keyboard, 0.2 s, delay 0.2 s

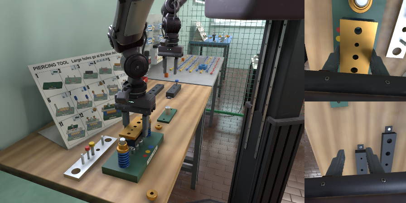R 86 265 1003, 0 100 0, -93 0 35, 40. L -49 339 573, 0 100 0, -93 0 36, 50. Base. Camera 427, 0 39 92, 100 0 0

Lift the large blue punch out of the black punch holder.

R> d14 f7 w46 L> x10
